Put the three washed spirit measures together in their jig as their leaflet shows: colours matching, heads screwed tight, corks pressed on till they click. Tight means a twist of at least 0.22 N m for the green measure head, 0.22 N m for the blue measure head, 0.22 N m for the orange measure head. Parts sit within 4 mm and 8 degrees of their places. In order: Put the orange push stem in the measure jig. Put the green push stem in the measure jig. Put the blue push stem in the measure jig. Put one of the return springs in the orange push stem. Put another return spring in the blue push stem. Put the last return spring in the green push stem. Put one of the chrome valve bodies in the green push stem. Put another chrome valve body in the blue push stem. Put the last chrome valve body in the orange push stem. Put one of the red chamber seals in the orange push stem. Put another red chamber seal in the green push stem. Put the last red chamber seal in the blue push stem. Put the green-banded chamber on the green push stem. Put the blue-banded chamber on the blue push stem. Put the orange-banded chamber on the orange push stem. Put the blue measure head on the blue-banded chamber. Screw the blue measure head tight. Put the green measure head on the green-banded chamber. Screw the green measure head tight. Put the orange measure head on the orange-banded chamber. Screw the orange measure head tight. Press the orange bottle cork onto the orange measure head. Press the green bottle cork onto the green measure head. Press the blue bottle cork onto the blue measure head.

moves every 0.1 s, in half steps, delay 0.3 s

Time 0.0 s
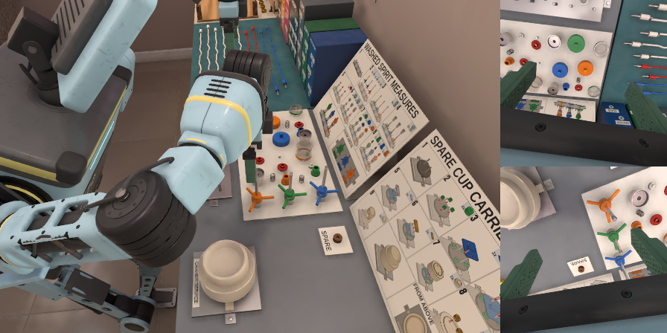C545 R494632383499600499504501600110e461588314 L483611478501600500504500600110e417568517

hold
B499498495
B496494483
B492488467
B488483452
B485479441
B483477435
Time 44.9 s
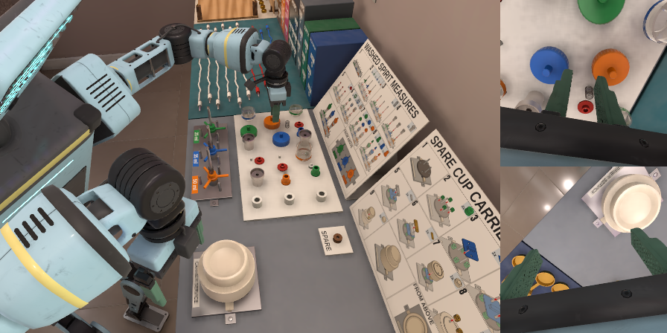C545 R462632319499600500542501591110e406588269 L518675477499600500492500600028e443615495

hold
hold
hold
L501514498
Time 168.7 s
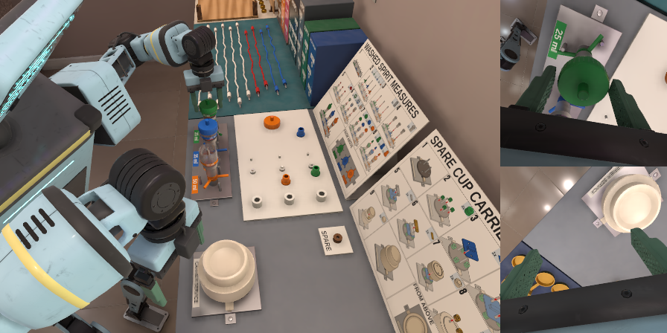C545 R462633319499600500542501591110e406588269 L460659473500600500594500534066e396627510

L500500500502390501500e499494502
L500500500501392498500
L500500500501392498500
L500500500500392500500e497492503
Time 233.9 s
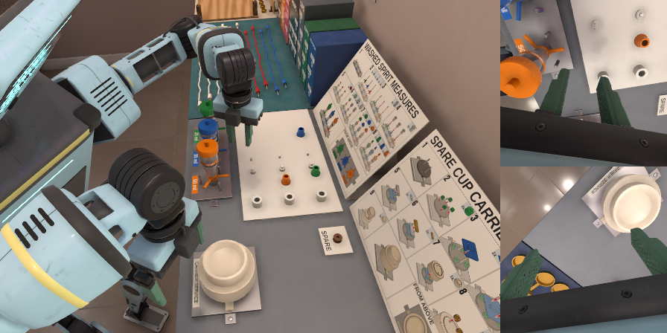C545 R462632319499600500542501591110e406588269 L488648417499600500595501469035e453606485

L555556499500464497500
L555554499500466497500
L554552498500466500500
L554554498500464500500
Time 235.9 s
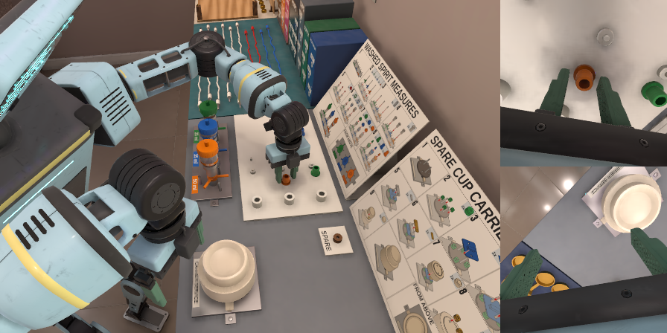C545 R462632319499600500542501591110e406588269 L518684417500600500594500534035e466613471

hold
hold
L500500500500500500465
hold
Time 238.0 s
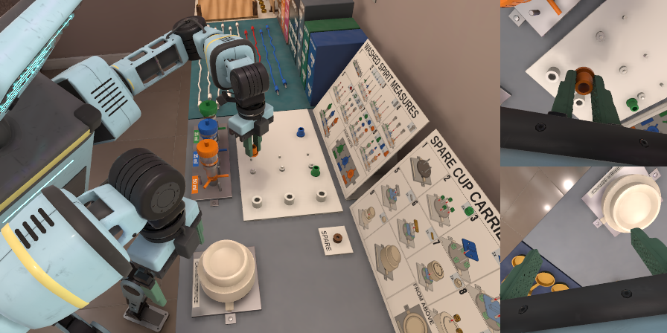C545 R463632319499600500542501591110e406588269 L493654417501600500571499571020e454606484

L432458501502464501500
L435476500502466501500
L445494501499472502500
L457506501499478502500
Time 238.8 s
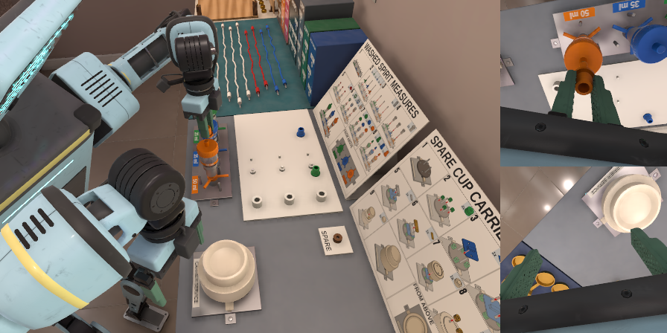C545 R462632319499600500542501591110e406588269 L465639418501600500528500596020e447604490

L500518500
L501532498
L500534500
L500530500
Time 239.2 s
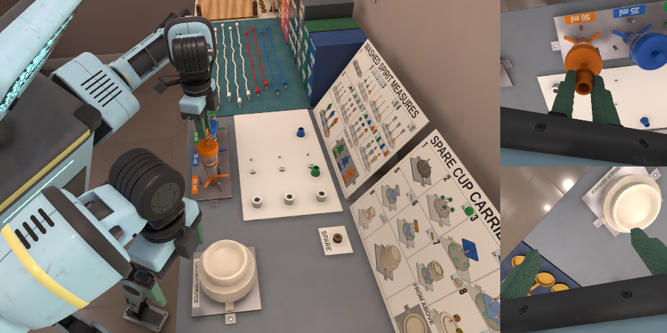C545 R462632319499600500542501591110e406588269 L464639418500600500527500596020e447604491

L500526500
L500520500
L500516500
L500518500
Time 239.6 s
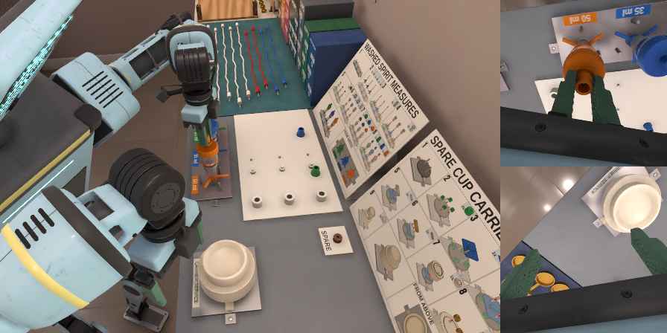C545 R462632319499600500542501591110e406588269 L464646418500600500527500596020e446606491

hold
hold
L500510500
L499502502
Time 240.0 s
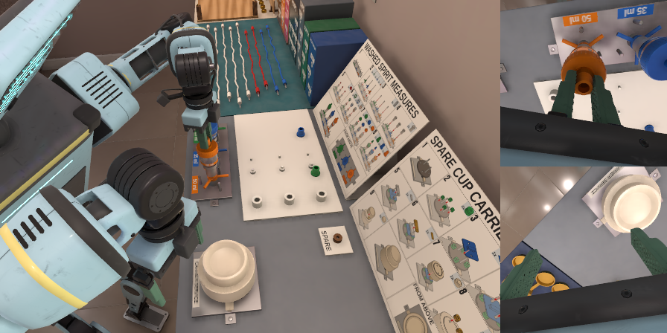C545 R462632319499600500542500591110e406588269 L464648418501600500527500596020e446607492

L500496500
L500492500
hold
hold
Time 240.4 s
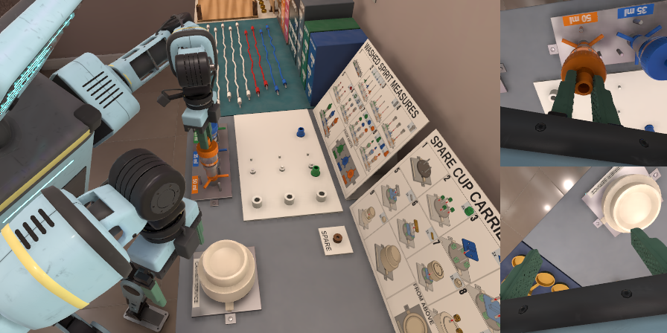C545 R463633319499600500542501591110e406588268 L464648418501600500527500596020e446607492

hold
L500500500
L500504500
hold
L499504502500498500516
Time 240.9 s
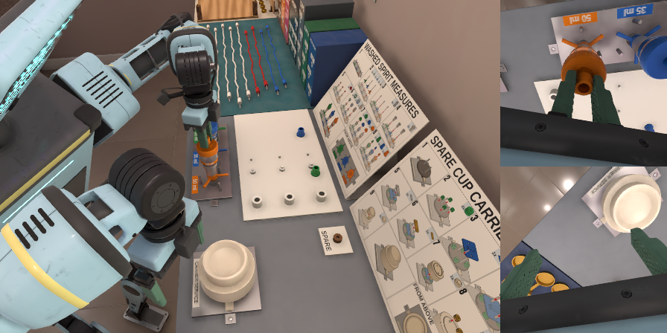C545 R463632319499600500542501591110e406588269 L465647418500600500527500596020e446606492

hold
hold
hold
L501496498e505506497
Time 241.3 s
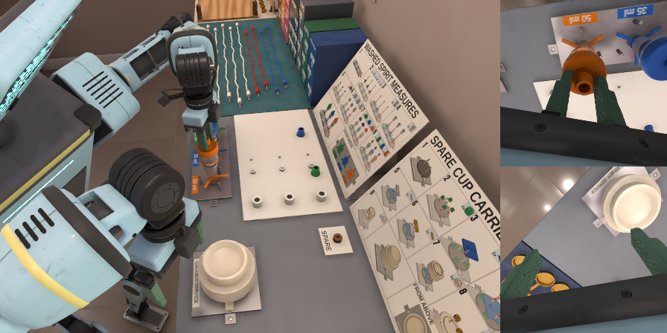C545 R462632319499600500542501591110e406588269 L464648418500600500526500596034e446607492

L501482498
L504468501500502500500
L520460501500506500500
L537466502500508500500
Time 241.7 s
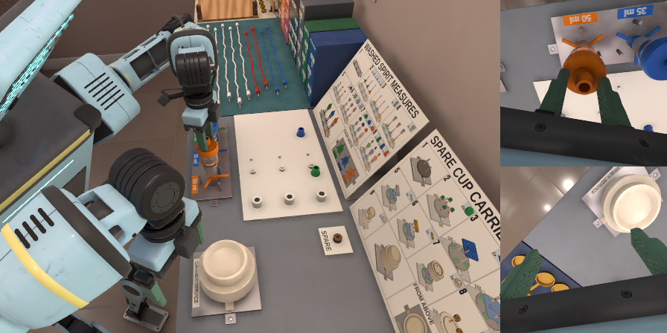C545 R462632319499600500542501591110e406588269 L464648418500600500526500596036e446607492

L553488505500512500500
L566514505500514500500
L579534506500518500500
L587546508500520500500
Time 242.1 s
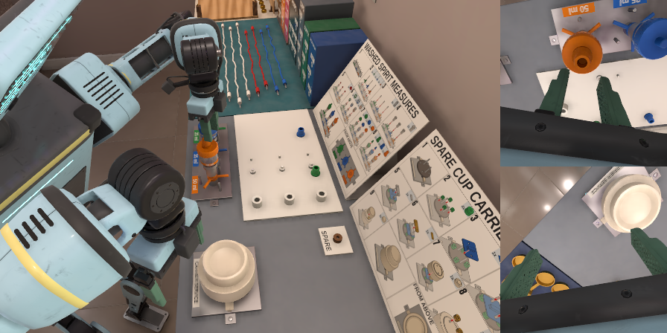C545 R462632319499600500542501591110e406588269 L470640418500600500531500595036e448605490

L590550507500520500500
L590552507501520498500
L590552507500522497500e527506473
L592552509498522499500e530510470
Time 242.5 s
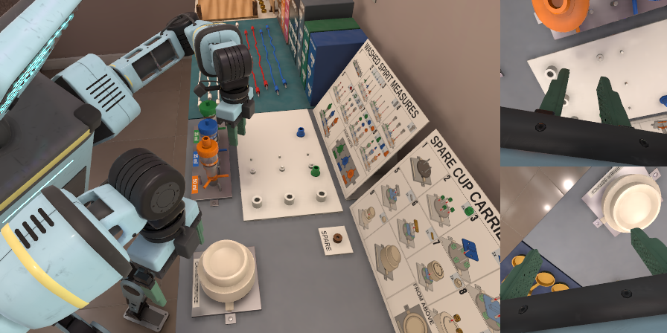C545 R462632319499600500542501591110e406588269 L490649420499600500545500589036e452605486

L592552509498520499500e531506466
L591550506500520497500e533506460
L591550506500522497500e536508454
L590550507501522498500e538512448
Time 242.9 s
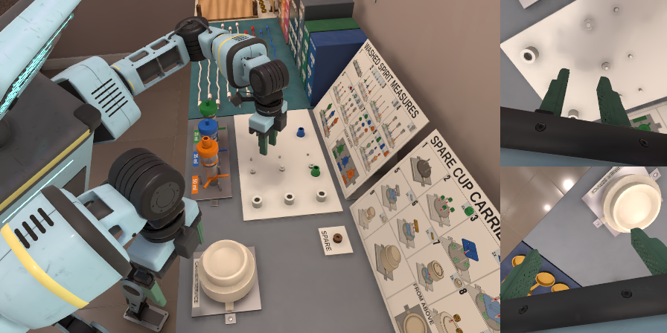C545 R462632319499600500542501591110e406588269 L508659422499600500558501582036e457606481

L590550507500520500500e541520441
L587550505498520499500
L569542505500516497500
L547526503500510497500
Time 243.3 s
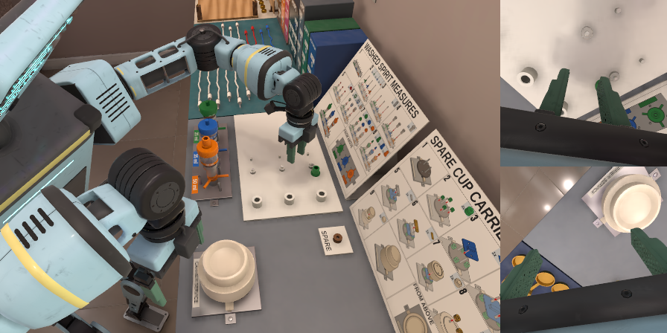C545 R462632319499600500542501591110e406588269 L527670423499600500570500572036e465608471

L523512501
hold
hold
hold
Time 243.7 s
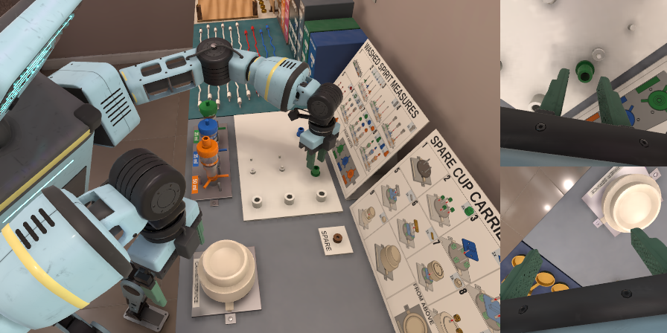C545 R462632319499600500542501591110e406588269 L541677424500600500577500564036e472612458

L501514498
L501526498
L500530500
L500526500
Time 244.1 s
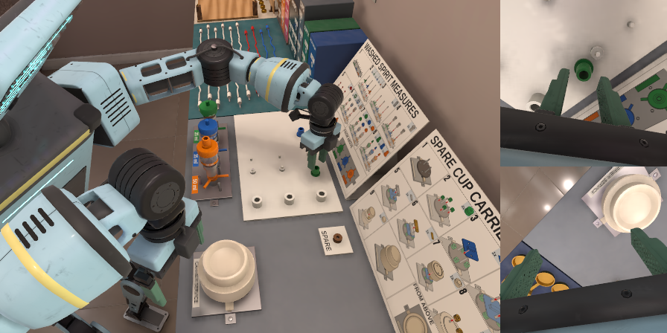C545 R462632319499600500542501591110e406588269 L541678424500600500577500564036e472612458

L498522499
L498514499
L500508500e500492497
hold
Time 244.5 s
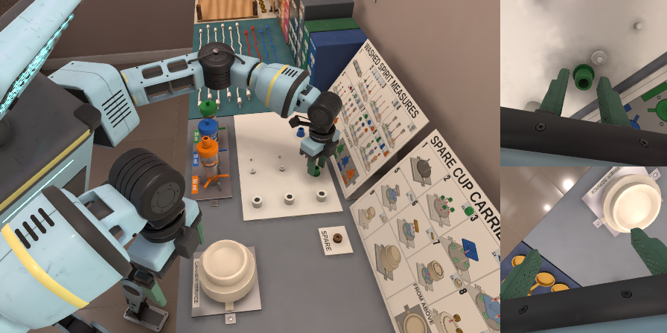C545 R462632319499600500542501591110e406588269 L541684424500600500577500564036e472615458

L501500498
L500502500
L500502500500500500464
hold
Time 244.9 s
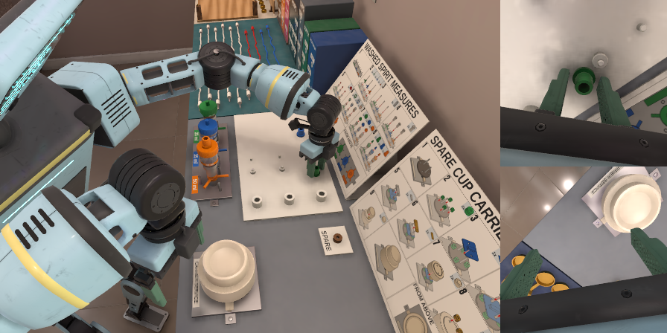C545 R462632319499600500542501591110e406588269 L541685424500600500577500564036e473614457

hold
hold
hold
hold
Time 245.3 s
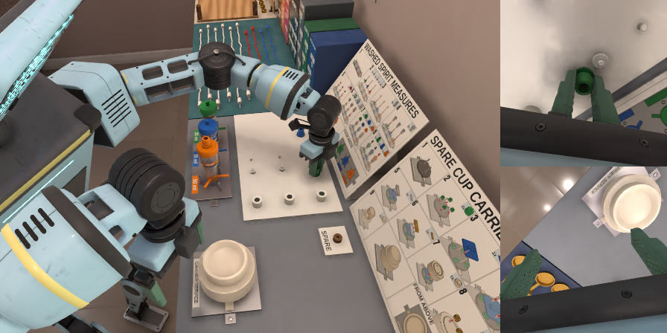C545 R462632319499600500542501591110e406588269 L541686424500600500577500564019e473614457

L500488500
L500470500
L495454503
L485446508500496500500
L466448522500488500500
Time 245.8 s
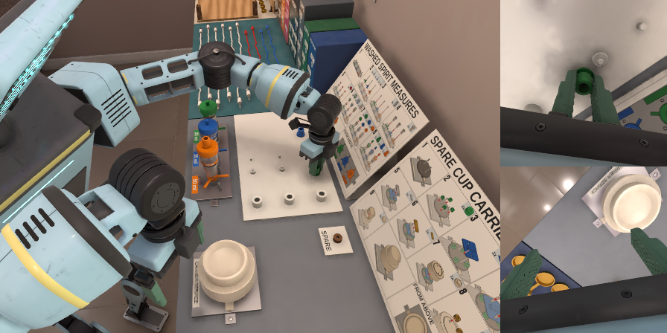C545 R463632319499600500542501591110e406588269 L541683424500600500577500564019e472613457

L441458537500480500500
L422464547502474501500
L415464552500472503500
L412464552499470502500
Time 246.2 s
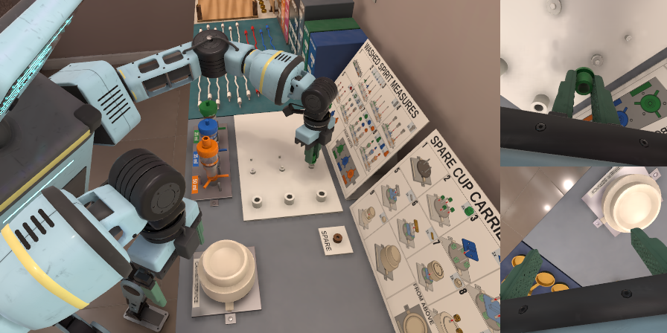C545 R463632319499600500542501591110e406588269 L535673427501600500572499569019e469609463

L412464552499470502500
L413464555500470503500
L413464555502470501500
L412466552502470501500
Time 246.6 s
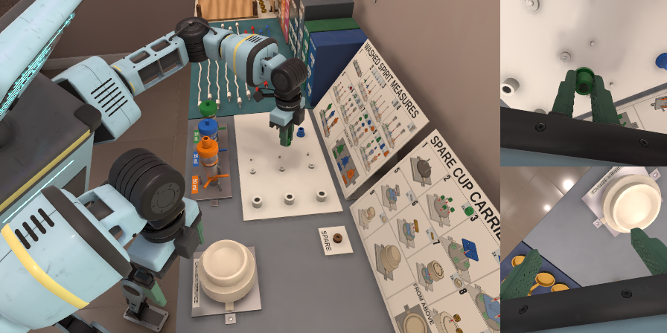C545 R462632319499600500542500591110e406588268 L515664440501600500554500584019e452608487

L412464552500470503500
L413464555500470503500
L413464555502470501500e433550533
L421468548502472501500
